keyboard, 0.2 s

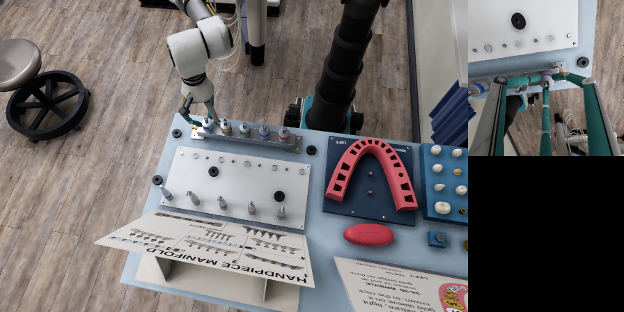R -143 810 525, 0 100 0, -65 1 76, 26, tips 0 -18 199, 17 10 199, -18 10 199. Base. Camera 868, -7 89 45, 100 8 0

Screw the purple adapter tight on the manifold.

> r1 e2 thumb 0 -7 2 index 9 5 3 middle -9 5 3
